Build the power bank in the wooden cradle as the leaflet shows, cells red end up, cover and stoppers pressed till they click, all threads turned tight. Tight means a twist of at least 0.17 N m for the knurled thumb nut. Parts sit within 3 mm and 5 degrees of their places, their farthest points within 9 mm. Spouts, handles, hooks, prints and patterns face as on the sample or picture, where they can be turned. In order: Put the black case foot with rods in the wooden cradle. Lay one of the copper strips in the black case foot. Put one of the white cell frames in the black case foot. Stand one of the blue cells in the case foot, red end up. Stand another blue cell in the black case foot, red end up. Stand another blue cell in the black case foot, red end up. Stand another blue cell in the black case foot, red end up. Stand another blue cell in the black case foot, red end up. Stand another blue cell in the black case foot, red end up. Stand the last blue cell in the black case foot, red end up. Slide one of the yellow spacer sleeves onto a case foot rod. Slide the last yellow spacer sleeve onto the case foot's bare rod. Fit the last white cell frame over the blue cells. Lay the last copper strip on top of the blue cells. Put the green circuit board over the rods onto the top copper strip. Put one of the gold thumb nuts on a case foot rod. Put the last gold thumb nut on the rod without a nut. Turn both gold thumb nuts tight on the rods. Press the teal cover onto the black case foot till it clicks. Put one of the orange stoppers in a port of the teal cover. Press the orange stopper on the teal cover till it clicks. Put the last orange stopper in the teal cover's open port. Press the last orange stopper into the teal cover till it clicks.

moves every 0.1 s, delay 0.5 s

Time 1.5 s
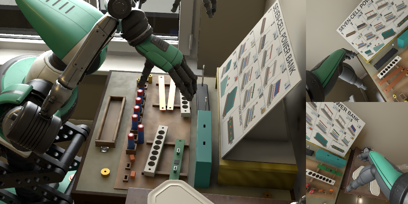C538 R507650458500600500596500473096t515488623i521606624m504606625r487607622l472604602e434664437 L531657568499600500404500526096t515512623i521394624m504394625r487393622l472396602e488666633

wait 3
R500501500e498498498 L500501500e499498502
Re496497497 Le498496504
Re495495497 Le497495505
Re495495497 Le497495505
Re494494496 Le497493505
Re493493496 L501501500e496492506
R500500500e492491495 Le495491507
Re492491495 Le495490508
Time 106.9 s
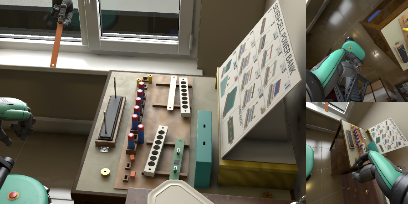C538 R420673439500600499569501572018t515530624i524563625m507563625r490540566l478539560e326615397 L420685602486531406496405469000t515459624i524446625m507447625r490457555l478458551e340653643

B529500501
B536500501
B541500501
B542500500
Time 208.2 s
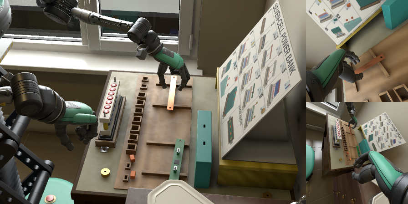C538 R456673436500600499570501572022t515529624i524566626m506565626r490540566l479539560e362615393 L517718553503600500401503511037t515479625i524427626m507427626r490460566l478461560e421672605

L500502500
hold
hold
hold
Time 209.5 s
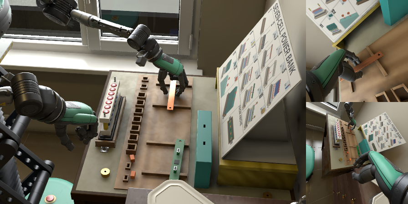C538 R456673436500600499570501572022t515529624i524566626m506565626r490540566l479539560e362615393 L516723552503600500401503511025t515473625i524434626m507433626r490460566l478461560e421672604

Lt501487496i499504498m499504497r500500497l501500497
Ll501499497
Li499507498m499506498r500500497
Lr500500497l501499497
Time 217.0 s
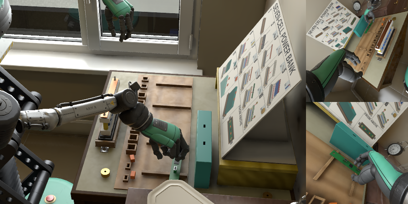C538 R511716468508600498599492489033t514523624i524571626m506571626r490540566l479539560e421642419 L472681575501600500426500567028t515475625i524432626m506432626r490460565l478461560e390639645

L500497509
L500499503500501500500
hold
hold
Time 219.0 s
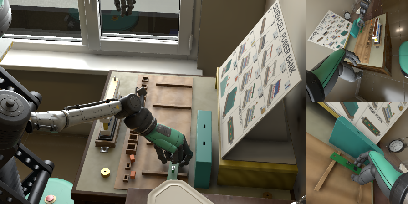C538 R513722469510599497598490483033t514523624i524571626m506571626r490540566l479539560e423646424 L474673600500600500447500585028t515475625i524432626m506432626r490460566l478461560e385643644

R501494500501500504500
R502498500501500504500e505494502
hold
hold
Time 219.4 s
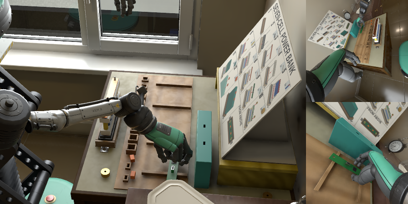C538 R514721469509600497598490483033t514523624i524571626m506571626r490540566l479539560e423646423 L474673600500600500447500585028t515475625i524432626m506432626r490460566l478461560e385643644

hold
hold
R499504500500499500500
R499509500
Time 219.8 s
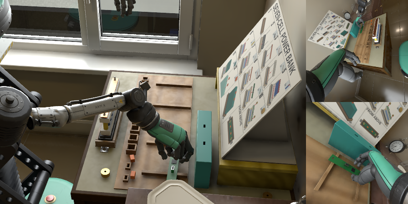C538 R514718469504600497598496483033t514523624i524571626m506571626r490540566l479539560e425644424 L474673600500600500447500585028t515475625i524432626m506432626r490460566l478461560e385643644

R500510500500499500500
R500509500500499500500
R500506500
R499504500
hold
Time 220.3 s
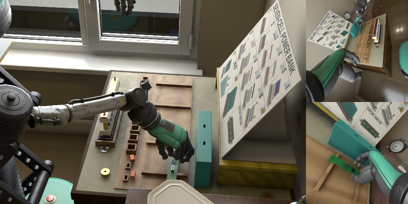C538 R514719469504600497599496483033t514523624i524571626m506571626r490540566l479539560e425643424 L474673600500600500447500585028t515475625i524432626m506432626r490460566l478461560e385643644

R500501500
hold
hold
hold
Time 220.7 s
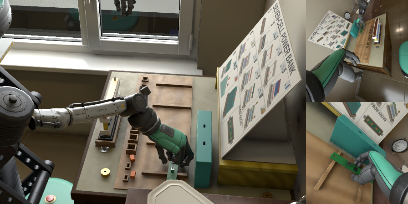C538 R514723469503600497599496485033t514523624i524571626m506571626r490540566l479539560e425645425 L474673600500600500447500585028t515475625i524432626m506432626r490460566l478461560e385643644

Rt501506500i500493500m500494500
hold
Ri500493500m500494500
Rt500499500i500497499m500494499
Rt500502499i499497499m500498499
Rt501508498i499495498m500498498r500500499l500500499
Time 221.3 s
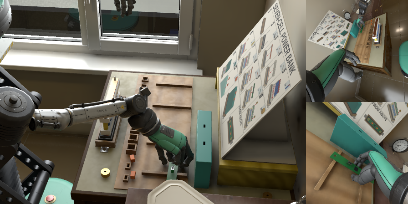C538 R514723469503600497599496485033t514523624i524571626m506571626r490540566l479539560e425645425 L474673600500600500447500585028t515475625i524432626m506432626r490460566l478461560e385643644

Rt501512497m500498499r500500497l501500497
Rt501511498
Rr500500497
Rt501508498i499495499m500496499r500500497l500500498
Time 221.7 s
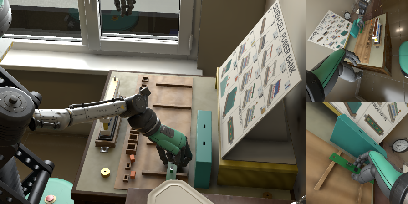C538 R514723469503600497599496485024t515526625i524565626m506565626r490540566l479539560e425645425 L474673600500600500447500585028t515475625i524432626m506432626r490460566l478461560e385643644

Rl500500498
Rr500500497l500500498
Rr500500497l500501498
Rt500504499i500498499m500498499r500500499l500500499
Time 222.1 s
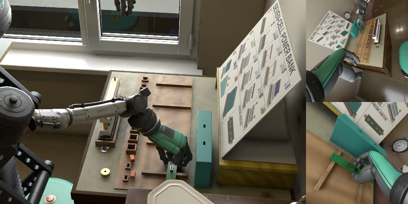C538 R514723469503600497599496485022t515528624i524564625m507565625r490540563l479539557e425645425 L474673600500600500447500585028t515475625i524432626m506432626r490460566l478461560e385643644

Rt500501500i500501500m500501500r500500501l500500501
Rt500499500
Rt500499500i500502500m500502500
Rt500498500i500502500m500502500r500500501
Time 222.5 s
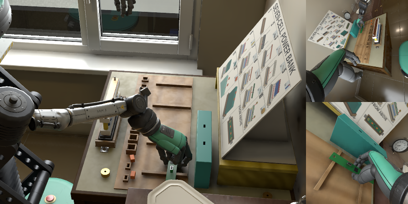C538 R514723469503600497599496485022t515528624i524564626m507565625r491540560l479539555e425645425 L474673600500600500447500585028t515475625i524432626m506432626r490460566l478461560e385643644

Rt500498500i500503500m500503500
Ri500503500r500500501l500500501
Rr500500502l500500502
Rr499501503
Rr499501504l500500502
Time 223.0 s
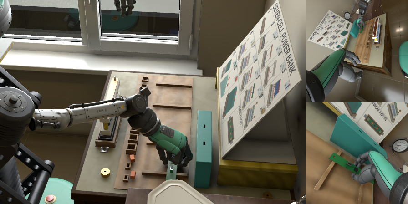C538 R514723469503600497599496485025t515526624i524566626m507566625r491540560l479540555e425645425 L474673600500600500447500585028t515475625i524432626m506432626r490460566l478461560e385643644

Rr500500502l500500502
Rr500500502
hold
Rt500505500i500495500m500495500r500500501l501500501
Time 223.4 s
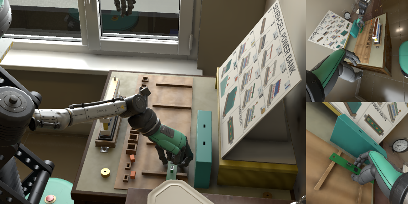C538 R514723469503600497599496485030t515524624i524569625m507569625r491540562l478540556e425645425 L474673600500600500447500585028t515475625i524432626m506432626r490460566l478461560e385643644

R500499500
Ri500494500m500495500
Rt500499500i500494500m500499500
Rt501504499i500498499m499498499
Rt501509498i499497499m499496498r500500498l500500498
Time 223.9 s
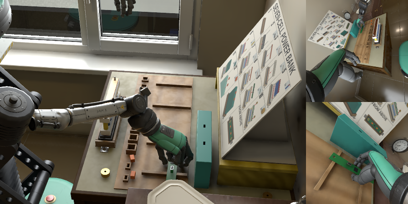C538 R514723469503600497599496485030t515524624i524569625m507569625r490540565l478539559e425645425 L474673600500600500447500585028t515475625i524432626m506432626r490460566l478461560e385643644

Rt501511498r500500497
Rm500496499l501500497
Ri500496499r500500497
Rr500500497l501500498
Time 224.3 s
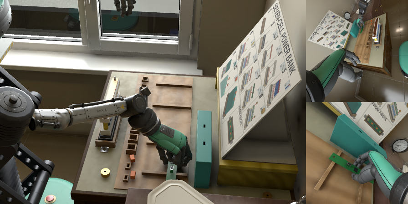C538 R514723469503600497599496485024t515526625i524564626m507565626r490540566l479539559e425645425 L474673600500600500447500585028t515475625i524432626m506432626r490460566l478461560e385643644

Rm500495498l500500498
R500493500r500500497l500500498
R499482500
R494473506r500501497l500501498
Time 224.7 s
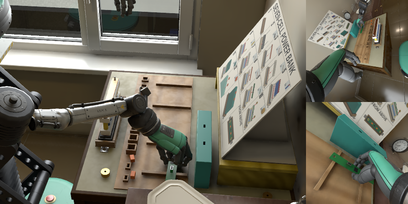C538 R514723469503600497599496485022t515528624i524565626m506565625r490540563l479539557e425645425 L474673600500600500447500585028t515475625i524432626m506432626r490460566l478461560e385643644

R485470516
R475472526500499500500e499490492
R468478534r499501498l500501498e500493496
R463483538500499501500e501498500
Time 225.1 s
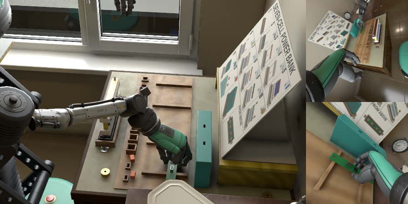C538 R514721469504600497599496484022t515528624i524565626m506565625r490540560l479540554e425644424 L474673600500600500447500585028t515475625i524432626m506432626r490460566l478461560e385643644

R462484540500499501500e503501504
R462485540m500496499r500502499e505502507
R462485540500499500500e507503511
R462485541500498500500e509504514
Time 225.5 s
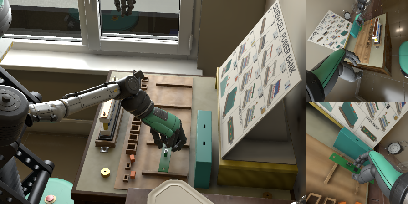C538 R508711475504600498599496485022t515528624i524565626m506565625r491541558l479541553e424641421 L474673600500600500447500585028t515475625i524432626m506432626r490460566l478461560e385643644

R462485540e511504517
R464485539
R466485537500499501500
R472491530
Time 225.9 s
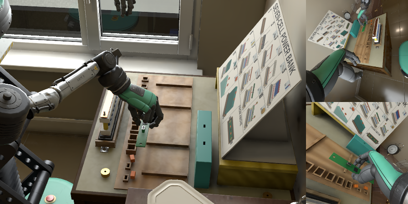C538 R492704491504600498599496486022t515528624i524565626m506565625r490542556l478541551e425641422 L474673600500600500447500585028t515475625i524432626m506432626r490460566l478461560e385643644

R482499519
R491504509
hold
R499501500
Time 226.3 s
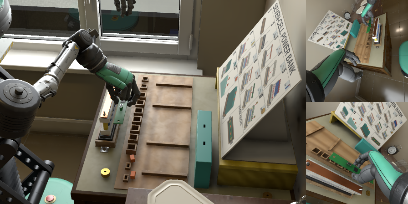C538 R477697508504600498599495488022t515528624i524565626m507565626r490543556l478541551e429643429 L474673600500600500447500585028t515475625i524432626m506432626r490460566l478461560e385643644

hold
hold
R500501500
R500502500499501500500
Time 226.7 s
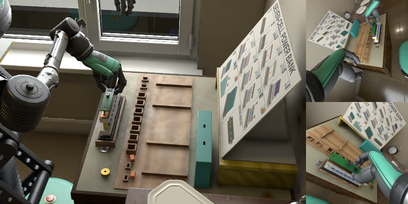C538 R468696517504600498599496488022t515528624i524565626m507565626r490543556l478541551e431646436 L474673600500600500447500585028t515475625i524432626m506432626r490460566l478461560e385643644

R500503500
R500503500
hold
hold
hold
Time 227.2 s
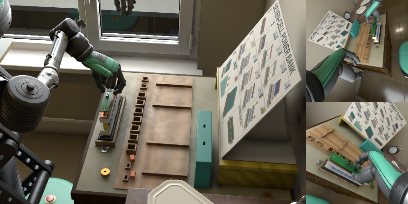C538 R468697517504600497599496488022t515528624i524565626m507565626r490543556l478541551e431646436 L474673600500600500447500585028t515475625i524432626m506432626r490460566l478461560e385643644

R500500500500501501500
R501501500
R501502500
R500502500
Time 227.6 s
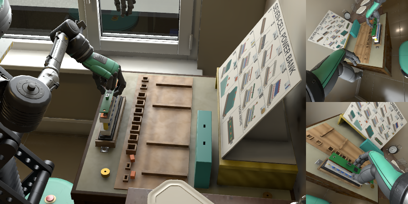C538 R468698517504600497599496488022t515528624i524565626m507565626r490543556l478541551e431646437 L474673600500600500447500585028t515475625i524432626m506432626r490460566l478461560e385643644

R499502500
R499503500
hold
hold
hold
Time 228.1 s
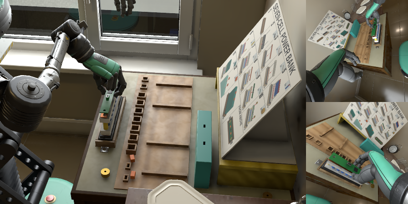C538 R468698517503600497599497487022t515528624i524565626m507565626r490543556l478541551e431647437 L474673600500600500447500585028t515475625i524432626m506432626r490460566l478461560e385643644

R500503500499500499500
R500506500
R500506500e501499501
hold
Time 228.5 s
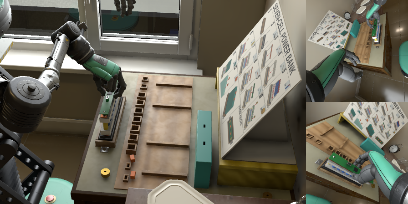C538 R468699517503600497599497487022t515528624i524565626m507565626r490543556l478541551e431647437 L474673600500600500447500585028t515475625i524432626m506432626r490460566l478461560e385643644

hold
hold
R499499500t500504499i499498499m500498499
R500498500t500499500i500499500m500499500
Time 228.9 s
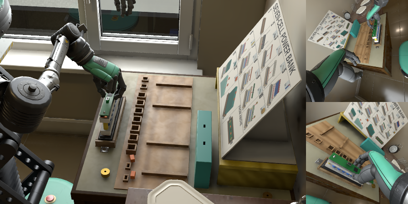C538 R468701517503600496599496487022t515528624i524565626m507565626r490543556l478541551e431648437 L474673600500600500447500585028t515475625i524432626m506432626r490460566l478461560e385643644

R500498500i500501500m500501500
R500497499t500499500i500502500m500502500
R500487499t500498500i500503500m500503500
R502478497t500497500i500503500m500503500
R511476487500498499500t500496500i500505500m500504500r500499504l500500502
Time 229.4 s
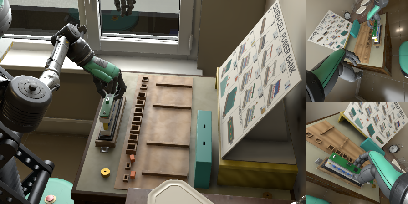C538 R468701517503600496599496487023t515527624i524565625m507565626r490543556l478541551e431647437 L474673600500600500447500585028t515475625i524432626m506432626r490460566l478461560e385643644

R521481475499496499500t500498500l500499503
R530489465499495499500i500502500r500498507l501498506e490482470
R535497459500495500500
R537500456500494499500r500500503l500500503
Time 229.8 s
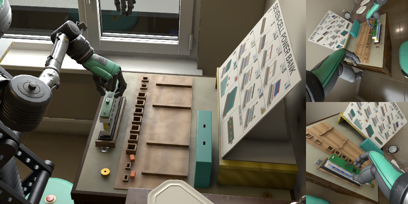C538 R468697517503600496599496487027t515525625i524567626m507568626r490543556l478541551e432646437 L474673600500600500447500585028t515475625i524432626m506432626r490460566l478461560e385643644

R536500456500494499500r500500502l500500502
R536500457499494499500r500500502l500500502
R536500457499494499500e487489482
R536501457500495498500r500500502e489489485
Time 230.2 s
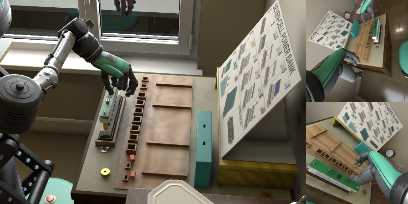C538 R480691503505600495600495493034t515522625i524571626m507571626r490541562l479539556e428639425 L474673600500600500447500585028t515475625i524432626m506432626r490460566l478461560e385643644

R536501457500495498500r500499501
R536500457500494499500
R536500457500494499500
R536501456500494498500
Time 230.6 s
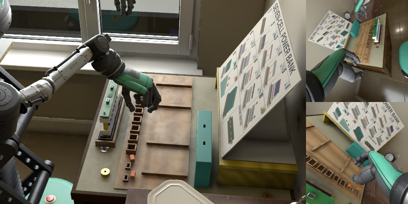C538 R494691487506600495600494501034t515522625i524571626m507571626r490541565l479539559e423636417 L474673600500600500447500585028t515475625i524432626m506432626r490460566l478461560e385643644

R536501457499494498500
R534500459499495499500
R531500463500495499500
R524500471500496499500e507496507
